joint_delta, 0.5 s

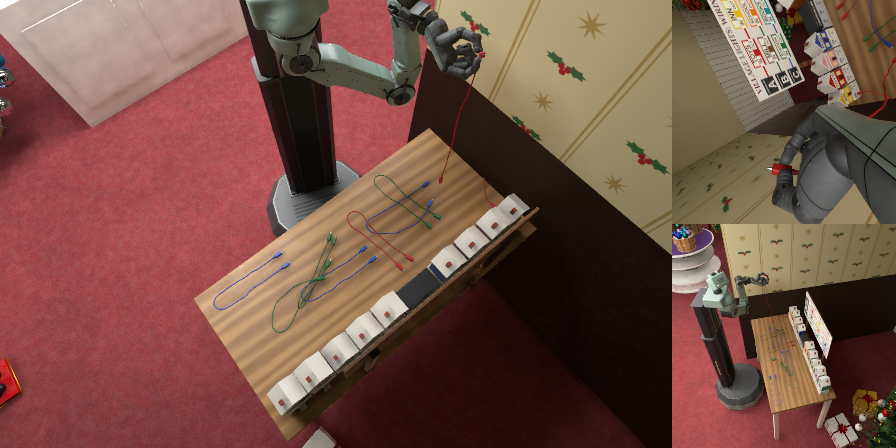R joints -85 46 144 -59 -106 148, 339 417 655, 68 63 39, 55 -8 -83, 0, tips 20 43 129, 25 69 131, 8 54 76, -13 51 67. Torso joints 660. Base. Camera 989 -142 1485, -37 8 -92, 31 95 -4

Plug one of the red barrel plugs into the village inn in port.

R430443488422504559500t504517491i503482488m500500500r500500500
